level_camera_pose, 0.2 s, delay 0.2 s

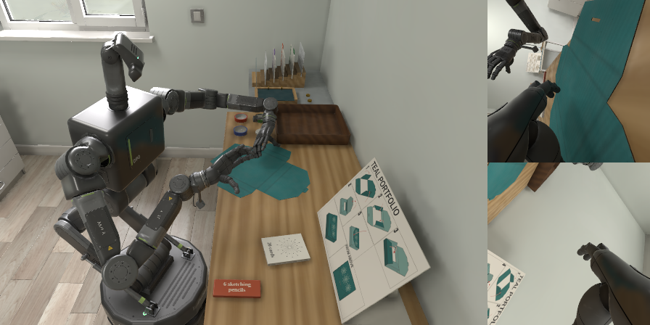R 24 686 846, 93 -18 -32, 29 -15 94, 96, tips 15 -36 106, 21 130 107, 4 130 108, -13 131 105, -31 125 83. L 124 887 1233, 36 80 -49, 67 14 73, 96, tips 15 36 106, 21 -130 107, 4 -130 108, -13 -131 105, -30 -123 86. Base. Camera 907, 1 61 80, 100 -1 0
R506672462593482468529485594096t500500500i500500500m500500500r500500500l500500500 L531722558536580451567514573096t500500500i500500500m500500500r500500500l500500500 B500500500

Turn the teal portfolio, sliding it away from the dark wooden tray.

R508693484586539466545476586096 Lt500500501l500499498
